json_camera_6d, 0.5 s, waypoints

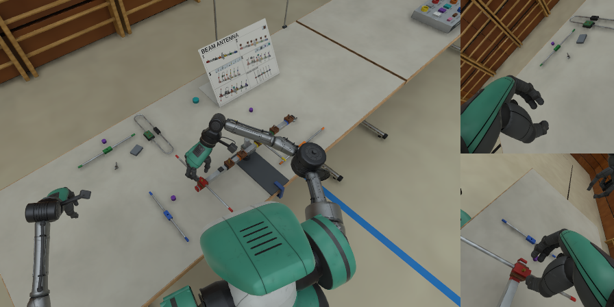R -110 75 1169, 2 59 81, -76 53 -37, 32, tips 14 23 125, 23 70 125, 6 70 125, -10 40 66, -21 39 60. L -508 182 1015, 2 58 81, 46 72 -53, 28, tips 15 -25 124, 24 -68 126, 6 -69 125, -10 -41 66, -21 -39 60. Base. Camera 1157, -2 -59 -81
{"right": {"position": [-0.110, 0.075, 1.169], "rotation": [0.647, 0.607, -0.461, -0.762, 0.529, -0.373], "gripper": 0.032, "thumb": [0.014, 0.023, 0.125], "index": [0.023, 0.070, 0.125], "middle": [0.006, 0.070, 0.125], "ring": [-0.010, 0.040, 0.066], "little": [-0.021, 0.039, 0.060]}, "left": {"position": [-0.508, 0.182, 1.015], "rotation": [0.889, -0.383, 0.250, 0.457, 0.718, -0.526], "gripper": 0.028, "thumb": [0.015, -0.025, 0.124], "index": [0.024, -0.068, 0.126], "middle": [0.006, -0.069, 0.125], "ring": [-0.010, -0.041, 0.066], "little": [-0.021, -0.039, 0.060]}, "base": [0.000, 0.000, 0.000]}

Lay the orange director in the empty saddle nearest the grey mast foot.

{"right": {"position": [0.050, -0.010, 1.210], "rotation": [0.194, 0.790, -0.582, -0.981, 0.165, -0.102], "gripper": 0.032, "thumb": [0.015, 0.023, 0.125], "index": [0.023, 0.070, 0.125], "middle": [0.006, 0.070, 0.125], "ring": [-0.010, 0.040, 0.066], "little": [-0.021, 0.039, 0.060]}, "left": {"position": [-0.508, 0.182, 1.015], "rotation": [0.889, -0.383, 0.250, 0.457, 0.718, -0.526], "gripper": 0.028, "thumb": [0.015, -0.025, 0.124], "index": [0.024, -0.069, 0.126], "middle": [0.006, -0.069, 0.125], "ring": [-0.010, -0.041, 0.066], "little": [-0.021, -0.039, 0.060]}, "base": [0.000, 0.000, 0.000]}
